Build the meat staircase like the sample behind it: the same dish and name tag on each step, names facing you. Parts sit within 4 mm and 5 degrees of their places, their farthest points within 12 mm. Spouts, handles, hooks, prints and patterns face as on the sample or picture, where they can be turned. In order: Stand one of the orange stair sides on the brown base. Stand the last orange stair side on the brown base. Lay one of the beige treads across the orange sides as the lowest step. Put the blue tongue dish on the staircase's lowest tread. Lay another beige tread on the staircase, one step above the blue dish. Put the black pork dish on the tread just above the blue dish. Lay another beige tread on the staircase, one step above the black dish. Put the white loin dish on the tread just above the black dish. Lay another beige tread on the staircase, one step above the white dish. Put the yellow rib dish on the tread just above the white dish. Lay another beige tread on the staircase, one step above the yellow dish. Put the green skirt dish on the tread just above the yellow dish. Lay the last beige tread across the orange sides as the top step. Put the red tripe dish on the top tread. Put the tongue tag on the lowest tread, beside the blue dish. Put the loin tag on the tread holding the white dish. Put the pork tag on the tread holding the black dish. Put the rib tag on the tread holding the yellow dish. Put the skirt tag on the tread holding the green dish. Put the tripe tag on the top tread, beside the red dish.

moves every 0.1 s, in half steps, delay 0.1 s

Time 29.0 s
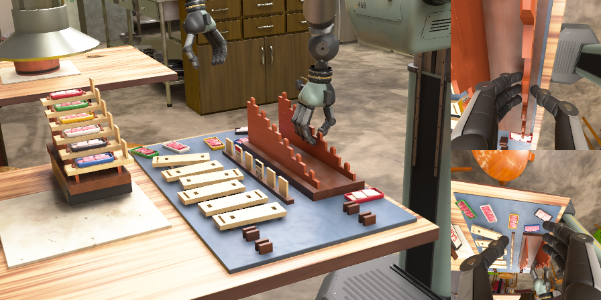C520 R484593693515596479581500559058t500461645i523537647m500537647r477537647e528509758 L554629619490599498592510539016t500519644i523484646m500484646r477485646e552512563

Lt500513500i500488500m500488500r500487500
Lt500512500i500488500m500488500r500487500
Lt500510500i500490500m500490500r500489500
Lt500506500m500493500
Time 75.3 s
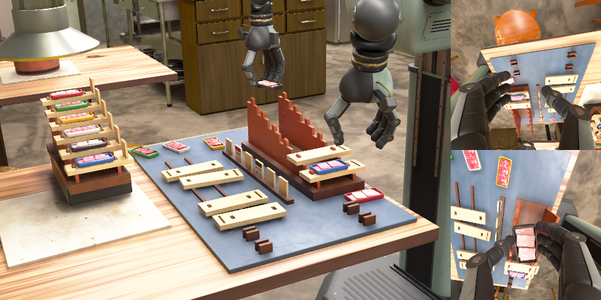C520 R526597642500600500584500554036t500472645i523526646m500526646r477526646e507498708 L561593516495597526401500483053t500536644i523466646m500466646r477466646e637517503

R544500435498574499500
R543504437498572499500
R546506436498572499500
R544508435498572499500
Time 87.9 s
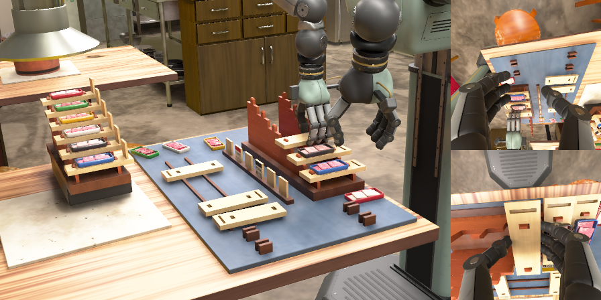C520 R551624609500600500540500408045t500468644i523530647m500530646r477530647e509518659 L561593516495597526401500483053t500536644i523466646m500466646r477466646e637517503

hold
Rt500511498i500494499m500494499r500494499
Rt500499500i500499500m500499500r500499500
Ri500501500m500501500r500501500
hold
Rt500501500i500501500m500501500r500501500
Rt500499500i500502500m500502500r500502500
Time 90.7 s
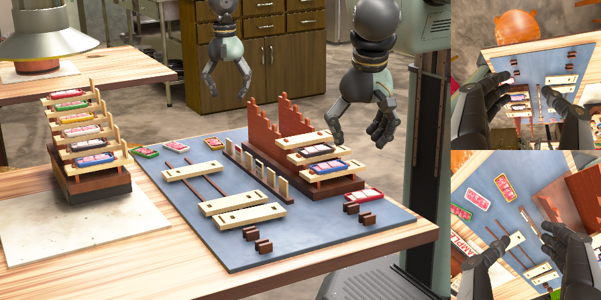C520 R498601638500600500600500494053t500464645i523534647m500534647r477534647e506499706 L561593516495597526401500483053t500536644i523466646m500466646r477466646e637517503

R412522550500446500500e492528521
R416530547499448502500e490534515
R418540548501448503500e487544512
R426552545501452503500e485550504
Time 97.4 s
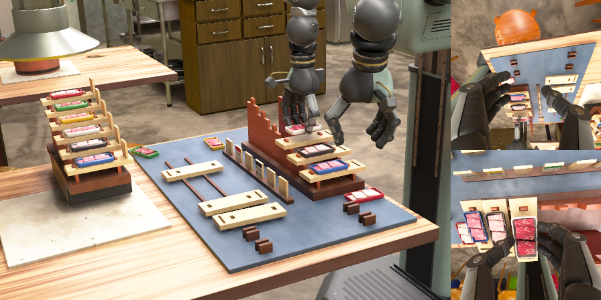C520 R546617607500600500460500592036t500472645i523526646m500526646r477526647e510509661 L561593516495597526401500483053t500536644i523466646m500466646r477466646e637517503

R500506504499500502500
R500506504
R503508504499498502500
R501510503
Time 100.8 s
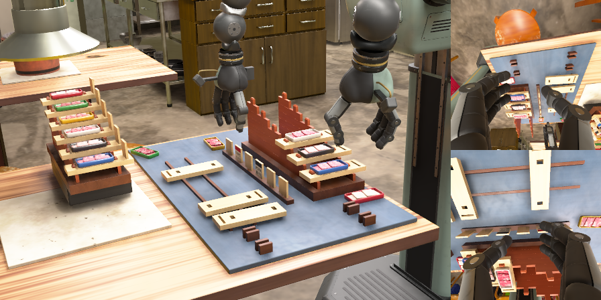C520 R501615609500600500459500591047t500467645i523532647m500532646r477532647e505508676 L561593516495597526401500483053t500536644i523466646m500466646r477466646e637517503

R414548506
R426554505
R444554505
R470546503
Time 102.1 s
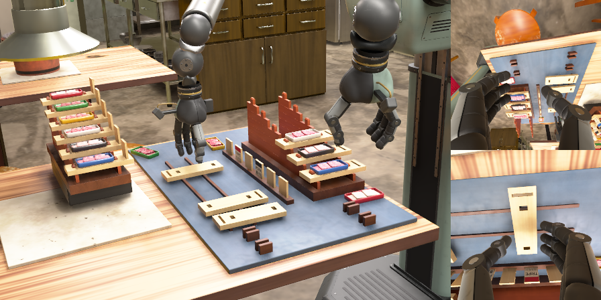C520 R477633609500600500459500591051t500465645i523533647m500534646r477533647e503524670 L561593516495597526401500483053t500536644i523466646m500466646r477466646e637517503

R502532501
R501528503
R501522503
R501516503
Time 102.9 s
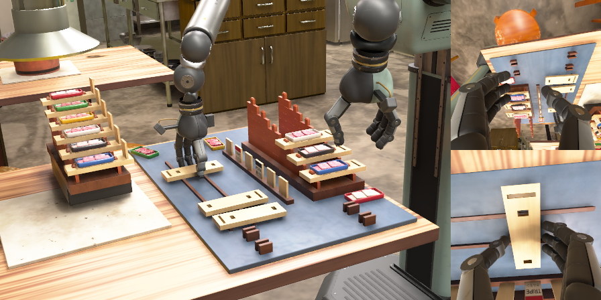C520 R477642609499600501460499592055t500463645i523536647m500535646r477536647e504530668 L561593516495597526401500483053t500536644i523466646m500466646r477466646e637517503

Rt500503500i500497500m500497500r500497500
Rt500505500i500495500m500495500r500495500
Rr500495500
Rt500505500i500495500m500495500r500495500
Rt500501500i500495500m500499500r500495500
Rt500503500i500499500m500499500r500499500
Rt500512497i500496499m500495499r500495499
Rt500521494i500492498m500491498r500491498
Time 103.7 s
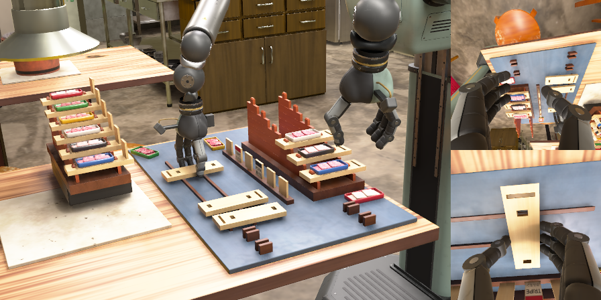C520 R477642609499600501460499592048t500466645i523531647m500531647r477531647e504530668 L561593516495597526401500483053t500536644i523466646m500466646r477466646e637517503

R502490501t500523493i500489497m500489497r500489497
R504472502500502500500t500522493i500488497m500488497r500488497
R509452504500510500500t500522494r500487497
R520434505500528500500m500488498
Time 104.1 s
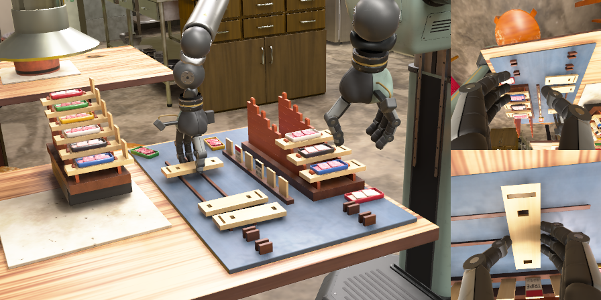C520 R477639609499600501462499592045t500468644i523530646m500530646r477530647e504528668 L561593516495597526401500483053t500536644i523466646m500466646r477466646e637517503

R531426509500546500500
R539430511500558500500
R544438511500566500500
R547442513500572500500
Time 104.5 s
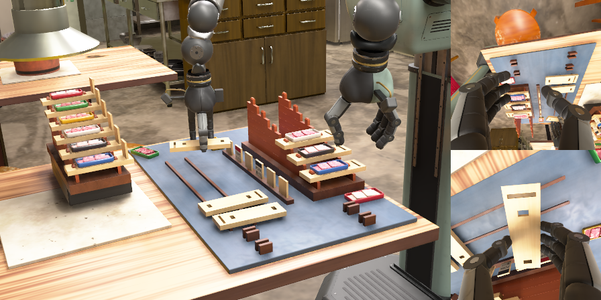C520 R484624611499600501497499600044t500468644i523530646m500530646r477530647e502521675 L561593516495597526401500483053t500536644i523466646m500466646r477466646e637517503

R547448513500572500500e498476526
R549454514500572500500e502470519
R552456513500574500500e504466513
R552462513500574500500e505466512
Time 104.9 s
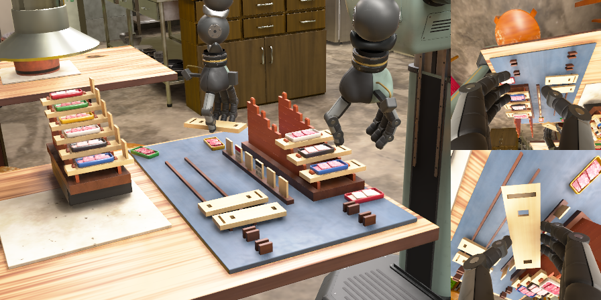C520 R495614613499600501549500587044t500468644i523530646m500530646r477530647e502515681 L561593516495597526401500483053t500536644i523466646m500466646r477466646e637517503

R552462513498574499500e509458509
R551466514498574499500e507470508
R551468514501574498500e505478507
R552470513501574498500e507474504
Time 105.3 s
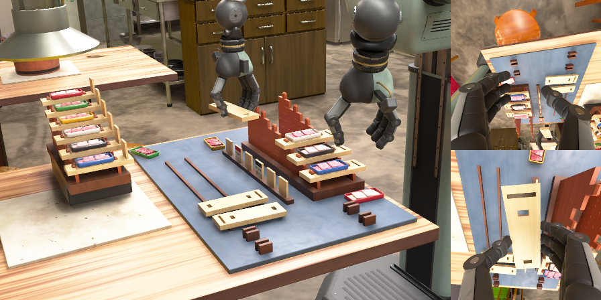C520 R506606616499600500587500549044t500468644i523530646m500530646r477530647e503507685 L561593516495597526401500483053t500536644i523466646m500466646r477466646e637517503

R555472512500576500500e507478504
R556476513500576500500e509472504
R554480514498574499500e509478500
R555484512500574500500e503490499
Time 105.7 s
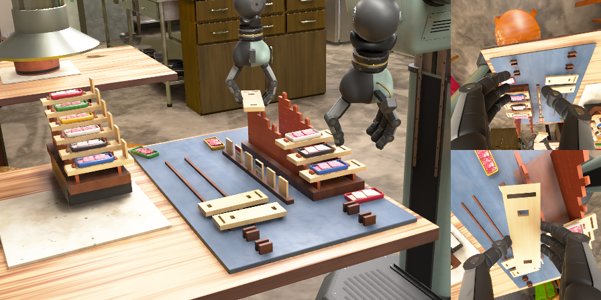C520 R519600618500600500599500488044t500468644i523530646m500530646r477530647e506500686 L561593516495597526401500483053t500536644i523466646m500466646r477466646e637517503

R553488511500574500500e505490494
R555492510500576500500e508484488
R555498510498576499500e505490489
R553508511498576499500
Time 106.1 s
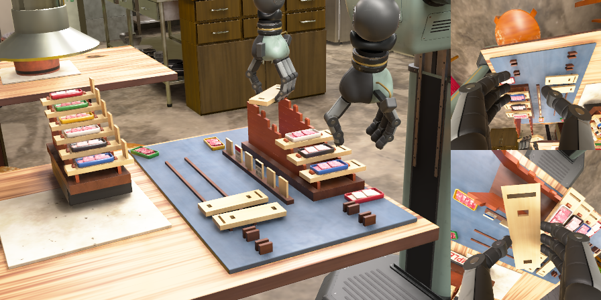C520 R529599620499600500582501443044t500468644i523530646m500530646r477530647e507498685 L561593516495597526401500483053t500536644i523466646m500466646r477466646e637517503

R550524512501572498500
R543546508501562498500
R530554506500544500500
R518550505500524500500
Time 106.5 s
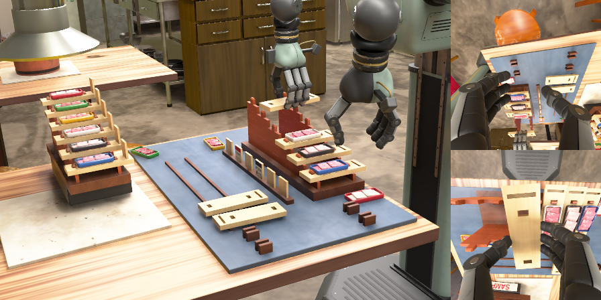C520 R539606621500600501546501411044t500468644i523530646m500530646r477530647e505503681 L561593516495597526401500483053t500536644i523466646m500466646r477466646e637517503

R507536504
R503518504
hold
hold
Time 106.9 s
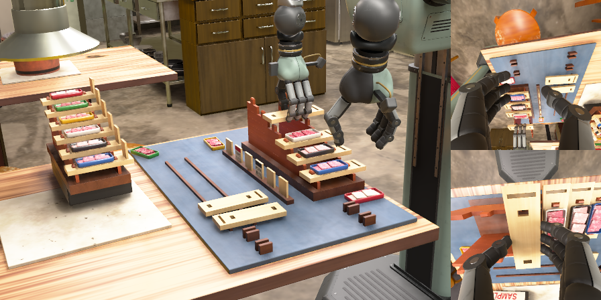C520 R540612622500600501540501408044t500468644i523530646m500530646r477530647e504509678 L561593516495597526401500483053t500536644i523466646m500466646r477466646e637517503

hold
R501498503498500499500
R501502503
R502506501498502499500
R503508499496502498500
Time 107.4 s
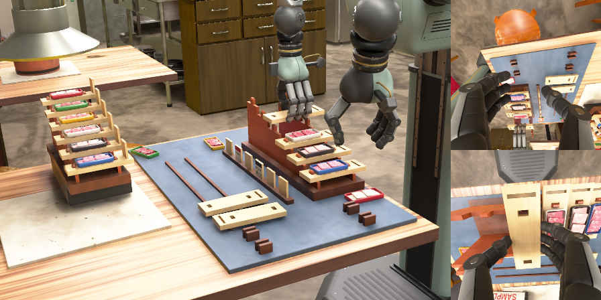C520 R540613622501600500540500408044t500468644i523530646m500530646r477530647e504509678 L561593516495597526401500483053t500536644i523466646m500466646r477466646e637517503

R502508501
R501508503
R501508503
R501508503
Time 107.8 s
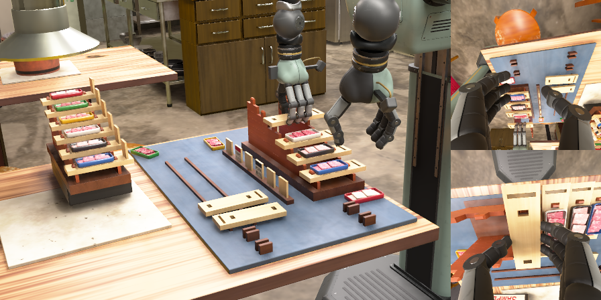C520 R540615621501600499539498408044t500468644i523530646m500530646r477530647e503511679 L561593516495597526401500483053t500536644i523466646m500466646r477466646e637517503

R501510503
R501510503
R501510503e500502496
R501508503
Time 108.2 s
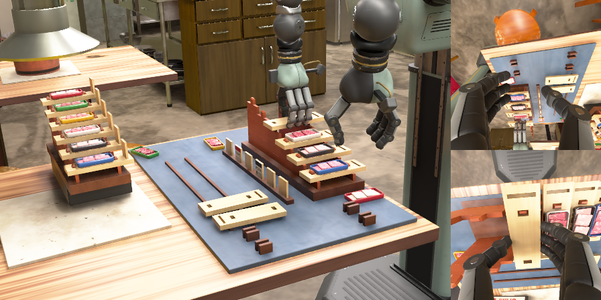C520 R540618621501600499539498408044t500468644i523530646m500530646r477530647e503513678 L561593516495597526401500483053t500536644i523466646m500466646r477466646e637517503

R501508503
R503510504
R501508503
hold
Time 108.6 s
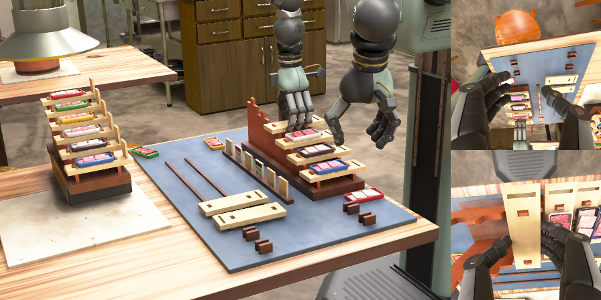C520 R541619621501600499539498408044t500468644i523530646m500530646r477530647e503514677 L561593516495597526401500483053t500536644i523466646m500466646r477466646e637517503

hold
Rt500517496i500490498m500490498r500490498
Rt500507499i500496500m500496500r500496500
Rt500499500i500501500m500501500r500501500
hold
Ri500501500m500501500r500501500
Rt500499500i500501500m500501500r500501500
Rt500498500i500502500m500502500r500502500
Ri500502500m500502500r500502500
R502498501
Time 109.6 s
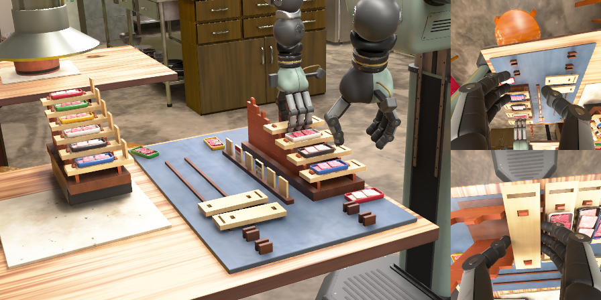C520 R540620621501600499539498408050t500465645i523533647m500533647r477533647e503514677 L561593516495597526401500483053t500536644i523466646m500466646r477466646e637517503

R502484501
R500464504499498502500
R489444512499490502500
R477432524500478500500
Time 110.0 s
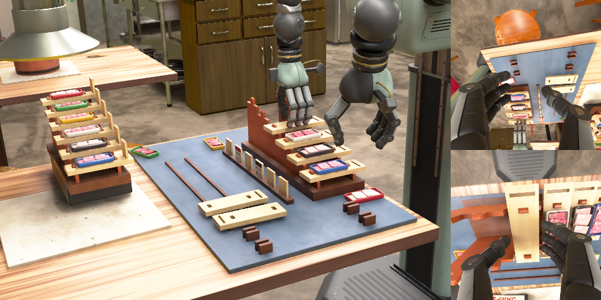C520 R540615622501600498541498409052t500464645i523534647m500534647r477534647e503512678 L561593516495597526401500483053t500536644i523466646m500466646r477466646e637517503

R458436539500464500500
R444444550500452500500e508456582
R434458556502446501500
R431466557502444501500
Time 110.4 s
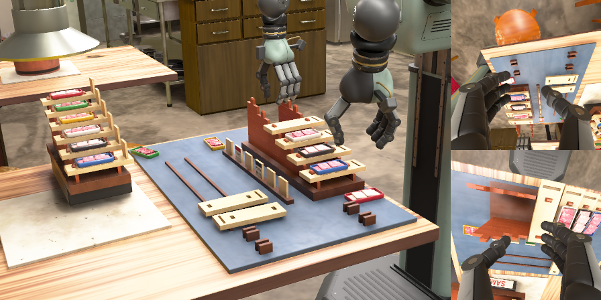C520 R530602630501600498565498424052t500464645i523534647m500534647r477534647e504502693 L561593517495597526401500483053t500536644i523466646m500466646r477466646e637517503

R431478557502442501500
R430486559502440501500
R429498561502440501500e510500561
R430506559500440500500e511502553
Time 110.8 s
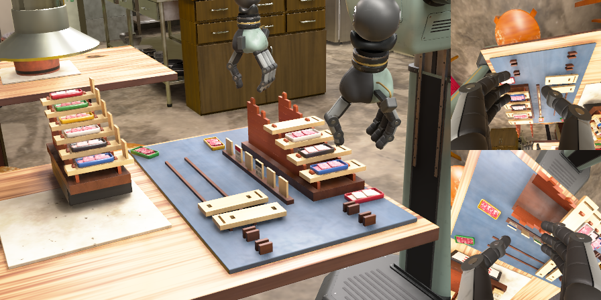C520 R514598642501600500591499459052t500464645i523534647m500534647r477534647e506499710 L561593516495597526401500483053t500536644i523466646m500466646r477466646e637517503

R431518557499440502500e508510547
R432530555501442503500e503518538
R439546550501448503500e498524526
R444560545499452502500
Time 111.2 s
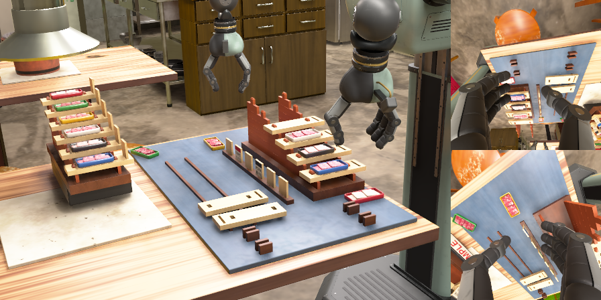C520 R499603654501600500600499501052t500464645i523534647m500534647r477534647e508501721 L561593517495597526401500483053t500536644i523466646m500466646r477466646e637517503

R453574539499458502500e489546512
R463586533501466503500e484564505
R476590521501478503500e483564498
R486586515500486500500e486568502
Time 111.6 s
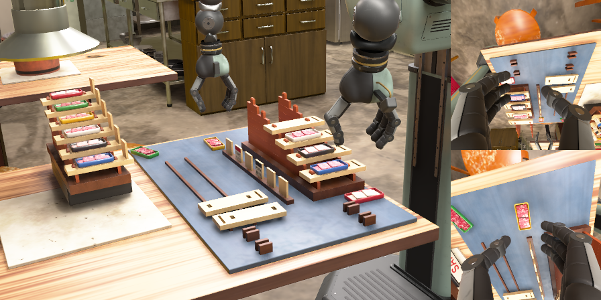C520 R489620661500600500596500528052t500464645i523534647m500534647r477534647e506511725 L561593517495597526401500483053t500536644i523466646m500466646r477466646e637517503

R496568509e489558499
R500548504499498502500e493534492
R502524501e496514491
R502508501
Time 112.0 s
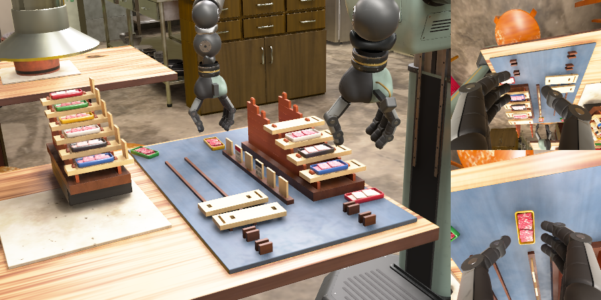C520 R488633663500600500594500533052t500464645i523534647m500534647r477534647e504522724 L561593517495597526401500483053t500536644i523466646m500466646r477466646e637517503

hold
hold
R502506501t500501500i500499500m500499500r500498500
R502514501t500502500
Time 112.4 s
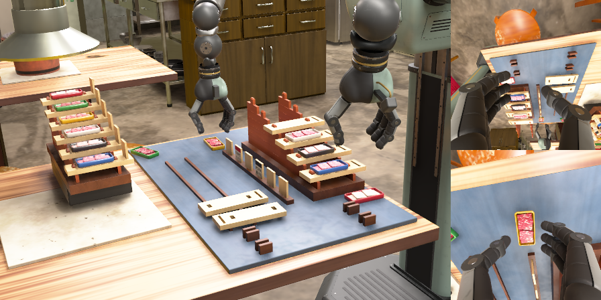C520 R488634662500600500594500533052t500464645i523534647m500534647r477534647e504523724 L561593516495597526401500483053t500536644i523466646m500466646r477466646e637517503

R502524501t500507499i500497499m500497499r500496499e496526494
R500530500t500501500i500499500m500499500r500499500e496534498
R501530503t500505500i500497500m500497500r500497500e497530496
R502526501t500499500i500500501m500500501r500501500e496518494
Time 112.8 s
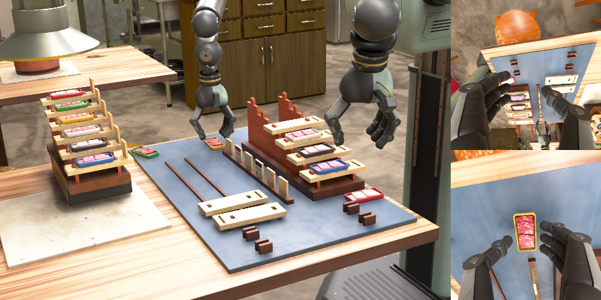C520 R488639662500600500594500533047t500468644i523532646m500532646r477531646e503527724 L561593516495597526401500483053t500536644i523466646m500466646r477466646e637517503

R502520501500498500500e496514494
R502510501t500498500r500501500
R502506501
hold
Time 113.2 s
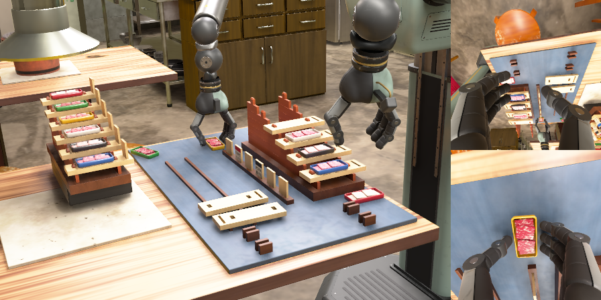C520 R488643662500600500594500534047t500467645i523532647m500532647r477532646e503531723 L561593516495597526401500483053t500536644i523466646m500466646r477466646e637517503

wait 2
Rt500503500i500496499m500496499r500497500
Rt500504500i500494499m500494499r500495500
Rr500495500
Rt500504500i500495500m500495500r500495500
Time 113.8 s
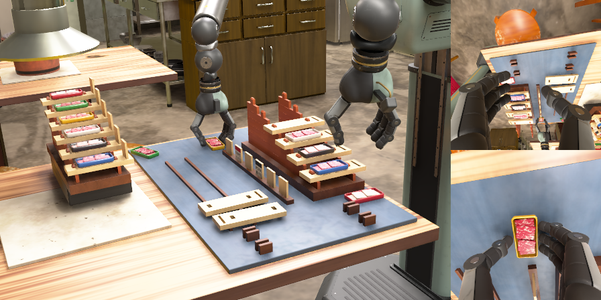C520 R488644662500600500594500534041t500469645i523528646m500528646r477529647e503531723 L561593516495597526401500483053t500536644i523466646m500466646r477466646e637517503

Rt500504500i500496500m500496500r500495500
Rt500499500i500496500m500496500r500495500
Rt500503500i500499500m500499500r500499500
Rt500509498i500498499m500498499r500498499
Rt500514497i500496499m500496499r500496499
Rt500514496i500495498r500495498
R501488503t500513496i500493498m500493498r500492498
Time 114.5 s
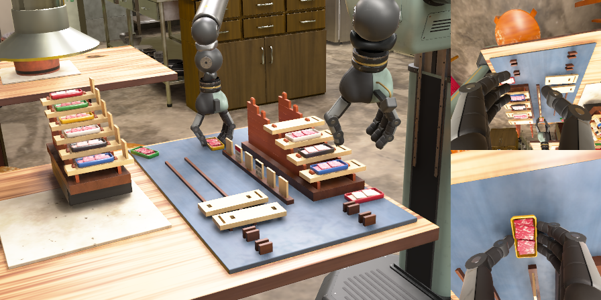C520 R488644662500600500594500534037t500471645i523526646m500526646r477526647e503531723 L561593516495597526401500483053t500536644i523466646m500466646r477466646e637517503

R501470503
R503446499
R507422499500498500500
R510402494500492500500
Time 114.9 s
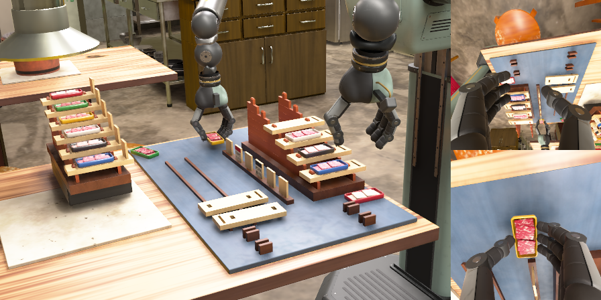C520 R488638662500600500594500534036t500472645i523526646m500526646r477526647e504528725 L561593517495597526401500483053t500536644i523466646m500466646r477466646e637517503

R516394490500486500500e509444504
R524394483500478500500e509442500
R535400475500470500500e510432489
R544408466501462498500e508428475
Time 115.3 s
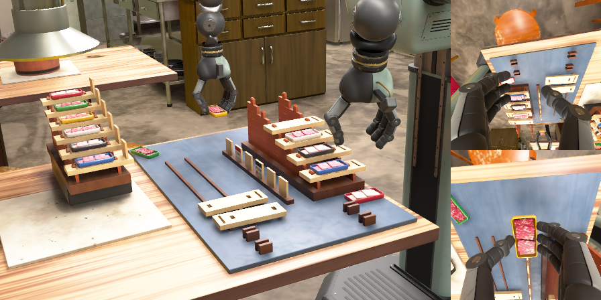C520 R492613659499600499589501546036t500472645i523526646m500526646r477526647e507513727 L561593517495597526401500483053t500536644i523466646m500466646r477466646e637517503

R555420458501452498500e506438465
R565440452500444500500e503454459
R569456447500438500500e498464450
R570474446501438498500e495470444
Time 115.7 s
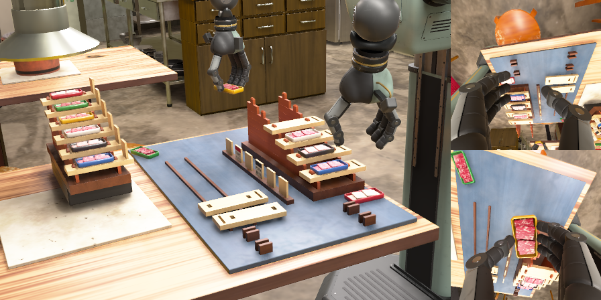C520 R502599651500600500570501571036t500472645i523526646m500526646r477526647e508503721 L561593516495597526401500483053t500536644i523466646m500466646r477466646e637517503

R573488445500436500500
R573502445498436499500
R572510447498436499500
R572520447500434500500
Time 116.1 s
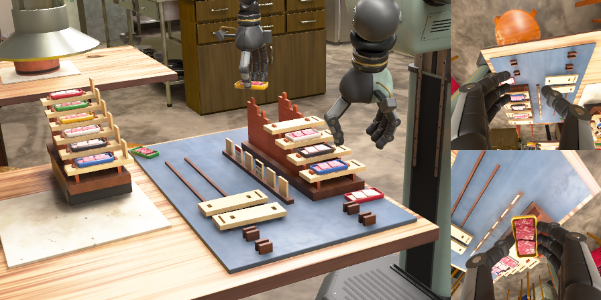C520 R518596639500600500529500596036t500472645i523526646m500526646r477526647e507498708 L561593516495597526401500483053t500536644i523466646m500466646r477466646e637517503

R572528447500436500500
R566536448500440500500e500510411
R562542453498444499500e504516412
R547544465498458499500e500524433
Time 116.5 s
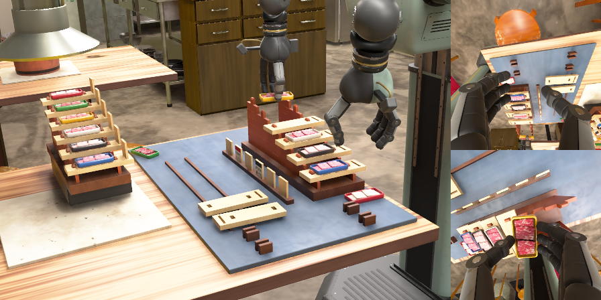C520 R533602627500600500481500598036t500472645i523526646m500526646r477526647e506499688 L561593516495597526401500483053t500536644i523466646m500466646r477466646e637517503

R530542481498474499500e498528454
R514530494500488500500e497522474
Re498510490
hold
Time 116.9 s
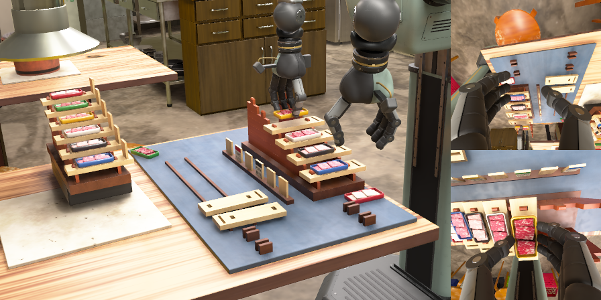C520 R540611621500600500460500592036t500472645i523526646m500526646r477526647e506504677 L561593516495597526401500483053t500536644i523466646m500466646r477466646e637517503

R501498503
hold
R501500503
R498504504
R498506504
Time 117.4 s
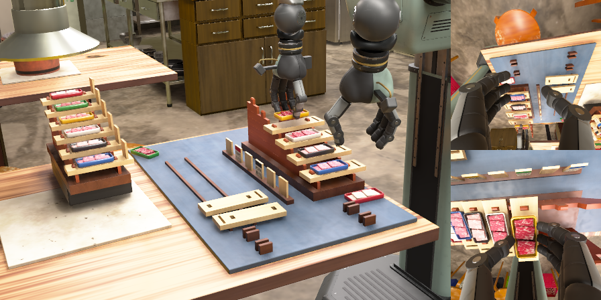C520 R540611621500600500460500592036t500472645i523526646m500526646r477526647e506504677 L561593516495597526401500483053t500536644i523466646m500466646r477466646e637517503

R501508503
R503508504
R501508503
R501510503
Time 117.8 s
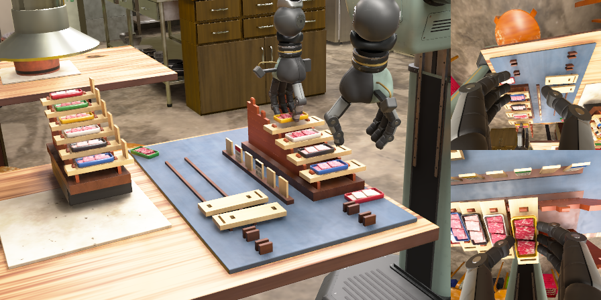C520 R540613621500600500460500592036t500472645i523526646m500526646r477526647e506505676 L561593516495597526401500483053t500536644i523466646m500466646r477466646e637517503

R501510503
R501510503
hold
hold
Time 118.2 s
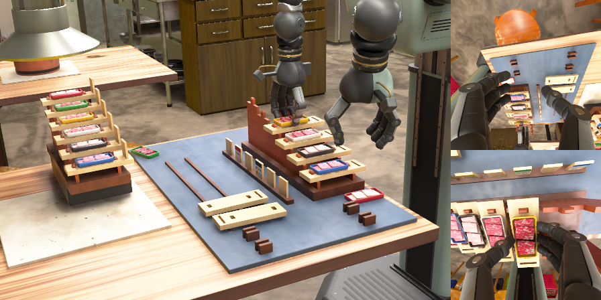C520 R540616621500600500460500592036t500472645i523526646m500526646r477526647e505507676 L561593516495597526401500483053t500536644i523466646m500466646r477466646e637517503

hold
Rt500510497i500494499m500494499r500494498 Lt500501500i500499500m500499500r500498500
Rt500504500i500498500m500498500r500498500
Rt500499500i500501500m500501500r500501500
hold
Ri500501500m500501500r500501500
R501500503t500499500i500501500m500501500r500501500
Rt500498500i500503500m500503500r500503500
Rt500496500i500503500m500503500r500503500
Ri500503500m500503500r500503500
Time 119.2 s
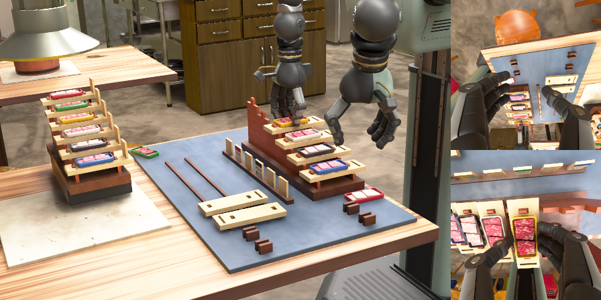C520 R540616621500600500460500592041t500470645i523528646m500528646r477528647e505507676 L561593516495597526401500483054t500537644i523465646m500465646r477465646e637517503

Rt500498500m500502500r500503500
R501496503
R501482503i500501500m500501500
R499462506500502500500m500501500 L500498504
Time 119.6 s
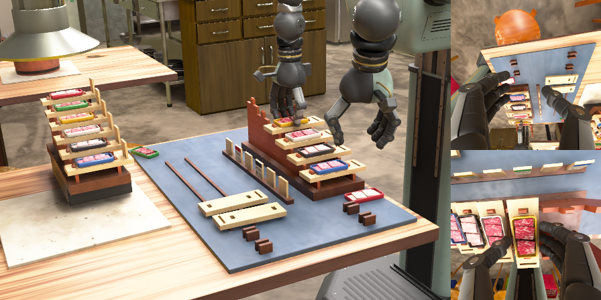C520 R540615621500600500460500592046t500467645i523531646m500531646r477532647e505506676 L561593516495597526401500483054t500537644i523465646m500465646r477465646e637517503

R487444521501510498500i500501500 L489504512498508499500
R473434540502520496500e503458569 L476512521496516500500e458476503
R453440562501532494500e501466597 L455520536494528499500e432468511
R443452577502540492500e500484616 L441526546493538501500e411472513
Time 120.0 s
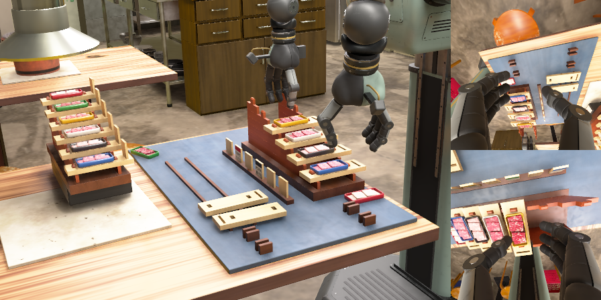C520 R534602629502600501474500597047t500467645i523531646m500531646r477532647e506499691 L556596520499597524400500495054t500537644i523465646m500465646r477465646e629513504

R437466585501544489500e503498623 L430536554491544500500
R436474587500544491500 L425540556490548502500
R436478587500544491500 L424542558489548504500
R436482587500544491500 L426542559491548504500
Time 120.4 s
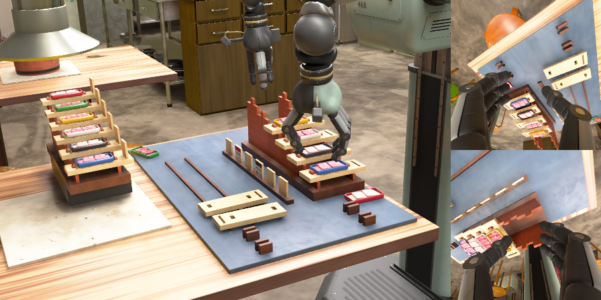C520 R522596644509600499503501600047t500467645i523532646m500531646r477532647e507499712 L542604530505598517403500525054t500537644i523465646m500465646r477465646e611509507

R436486587500544491500 L427540557491548504500e399516541
R436488587499546493500 L425542556490548506500e402518547
R438492587497546492500 L426544557492548507500e408514554
R435492588497546492500 L427544555492548507500
